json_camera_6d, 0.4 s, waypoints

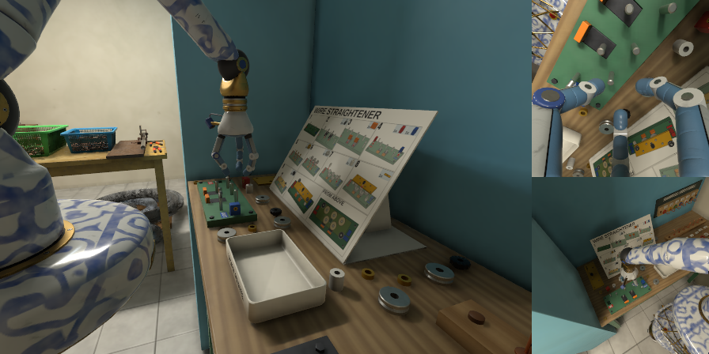R -75 -21 666, 0 95 30, 89 -13 43, 40, tips 0 -28 147, 24 14 146, -24 14 147. Base. Camera 280, 1 -96 -29
{"arm": {"position": [-0.075, -0.021, 0.666], "rotation": [-0.452, -0.266, 0.851, 0.892, -0.134, 0.432], "gripper": 0.040, "thumb": [0.000, -0.028, 0.147], "index": [0.024, 0.014, 0.146], "middle": [-0.024, 0.014, 0.147]}, "base": [0.000, 0.000, 0.000]}

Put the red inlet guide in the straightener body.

{"arm": {"position": [-0.070, -0.057, 0.799], "rotation": [-0.827, -0.171, 0.536, 0.563, -0.250, 0.788], "gripper": 0.041, "thumb": [0.000, -0.029, 0.147], "index": [0.025, 0.014, 0.146], "middle": [-0.024, 0.014, 0.147]}, "base": [0.000, 0.000, 0.000]}
